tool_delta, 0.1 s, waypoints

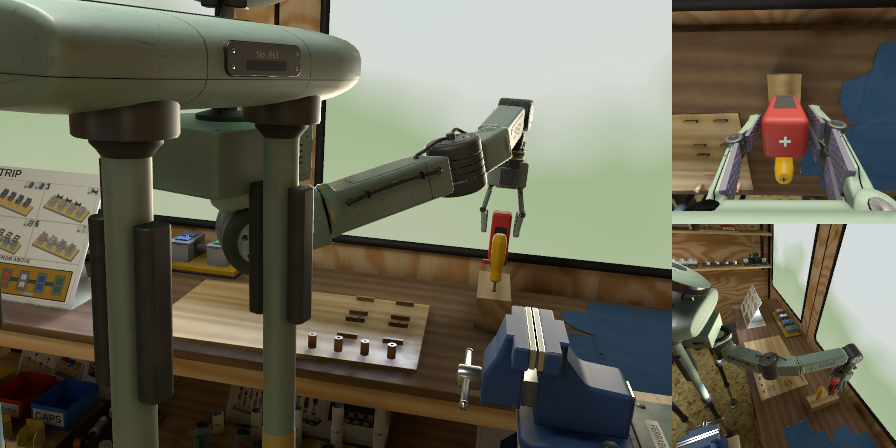R 382 334 1387, -2 100 0, 97 2 -25, 58. Base. Camera 529, 1 24 97, 100 -4 0

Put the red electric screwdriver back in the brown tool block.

R500500493499501500500 B500500500
